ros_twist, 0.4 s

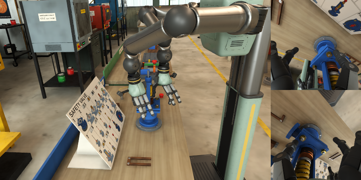R 384 72 938, 6 4 -100, -58 81 0, 101, tips 0 -61 145, 23 102 129, 0 57 147, -23 102 129. L 512 160 935, -13 -5 -99, 31 -95 0, 100, tips 0 60 145, 23 -102 129, 0 -58 147, -23 -101 130. Base. Camera 586 1059 1434, -6 -91 -40, -100 8 -4

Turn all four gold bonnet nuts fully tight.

right_twist: {linear: {x: -0.001, y: -0.005, z: 0.018}, angular: {x: 0.03, y: -0.03, z: 0.06}}
right_gripper: {position: 0.085}
right_thumb: {thumb_x: 0.000, thumb_y: 0.023, thumb_z: -0.001}
right_index: {index_x: 0.000, index_y: 0.000, index_z: 0.000}
right_middle: {middle_x: 0.000, middle_y: -0.022, middle_z: 0.000}
right_ring: {ring_x: 0.000, ring_y: 0.000, ring_z: 0.000}
left_twist: {linear: {x: 0.000, y: -0.014, z: 0.006}, angular: {x: -0.01, y: 0.03, z: 0.09}}
left_gripper: {position: 0.085}
left_thumb: {thumb_x: 0.000, thumb_y: -0.022, thumb_z: -0.001}
left_index: {index_x: 0.000, index_y: 0.000, index_z: 0.000}
left_middle: {middle_x: 0.000, middle_y: 0.021, middle_z: 0.001}
left_ring: {ring_x: 0.000, ring_y: 0.000, ring_z: 0.000}
cmd_vel: {linear: {x: 0.000, y: 0.000}, angular: {z: 0.000}}
